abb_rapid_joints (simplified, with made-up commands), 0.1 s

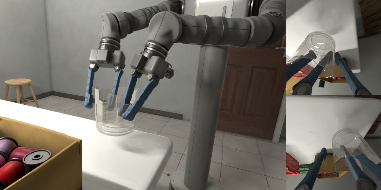R joints 72 14 -78 55 83 -70 36, 764 -58 861, 42 20 -88, -44 90 0, 48. L joints 69 11 -72 56 74 -76 49, 763 45 859, 45 -13 -88, 29 96 0, 5. Camera 1136 369 1052, -78 -57 -27, -60 80 5
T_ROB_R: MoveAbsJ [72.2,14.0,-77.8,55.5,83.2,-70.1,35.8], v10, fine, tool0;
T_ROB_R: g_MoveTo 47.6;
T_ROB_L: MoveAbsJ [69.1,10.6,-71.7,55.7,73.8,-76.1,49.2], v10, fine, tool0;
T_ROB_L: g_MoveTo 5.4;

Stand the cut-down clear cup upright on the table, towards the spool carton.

T_ROB_R: MoveAbsJ [72.4,14.2,-77.6,55.8,83.4,-70.3,35.9], v20, fine, tool0;
T_ROB_L: MoveAbsJ [69.1,10.3,-71.7,55.0,73.6,-75.9,49.4], v30, fine, tool0;
T_ROB_L: g_MoveTo 2.6;
